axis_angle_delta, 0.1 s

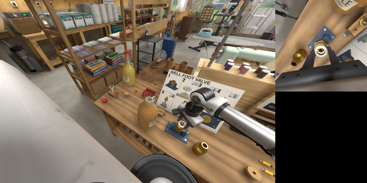R 583 -30 116, -1 0 -100, 59 81 0, 41. Base. Camera 238 45 610, 60 40 -70, 56 -83 0

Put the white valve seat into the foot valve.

position: 0.1 -0.1 -0.2; gripper: 0.2
base: 0.0 0.0 0.0
